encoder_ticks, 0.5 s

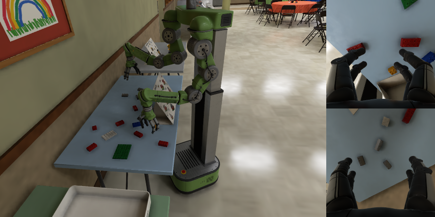R joints 46 -19 78 55 118 151 46, 358 -487 992, 0 0 -100, 90 43 0, 126, tips 18 -74 147, 18 74 147, -18 74 147, -18 -74 147. L joints -7 -23 44 85 129 135 -104, 409 156 867, 0 1 -100, 48 -88 -1, 77, tips 18 50 147, 18 -43 147, -18 -43 147, -18 43 147. Torso joints 783. Base. Camera 649 1161 1680, -27 -80 -54, -93 36 -6
2573,1827,2938,2674,3389,3761,2570,126,18,-74,147,18,74,147,-18,74,147,-18,-74,147,1964,1790,2544,3015,3520,3581,860,77,18,50,147,18,-43,147,-18,-43,147,-18,43,147,783,0,0,2048

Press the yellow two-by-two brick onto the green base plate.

2573,1828,2937,2673,3389,3761,2570,126,18,-74,147,18,74,147,-18,74,147,-18,-74,147,1820,1802,2433,3059,3589,3483,1185,47,18,30,147,18,-31,147,-18,-31,147,-18,30,147,783,0,0,2048
